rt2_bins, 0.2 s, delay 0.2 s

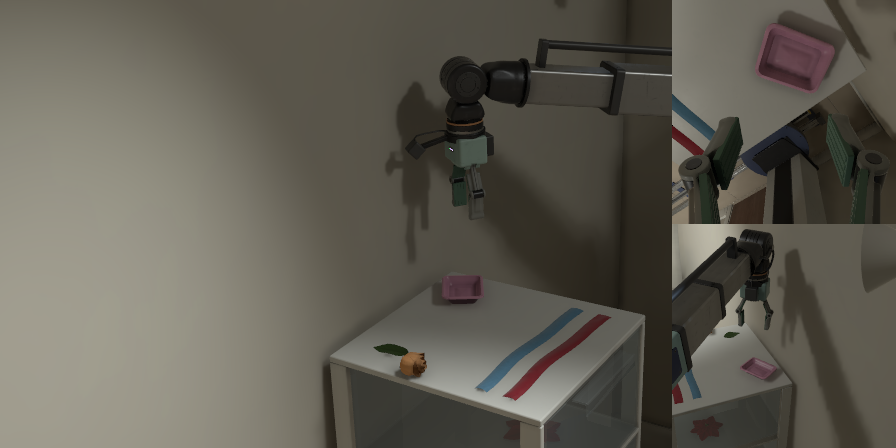R 541 -511 1060, -1 0 -100, -60 -80 0, 63. Camera 2010 374 1708, -73 -59 -36, -60 79 -7

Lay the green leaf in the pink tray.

0 165 127 111 128 129 108 106
